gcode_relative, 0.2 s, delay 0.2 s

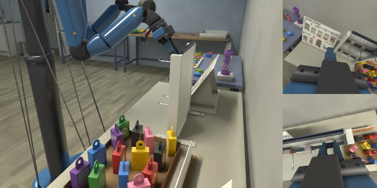R 508 -281 1116, 50 -29 -81, -50 -87 0, 23. L 490 88 1198, 80 -25 -54, -25 -97 7, 0. Base. Camera 258 -1136 1301, 12 92 -38, 99 -13 0

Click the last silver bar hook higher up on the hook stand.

T1 G91 G1 X0.3 Y-0.3 Z-3.3 A0.0 B0.0 C0.0 S10.1
T2 G91 G1 X0.0 Y0.0 Z0.0 A0.0 B0.0 C0.0 S0.3
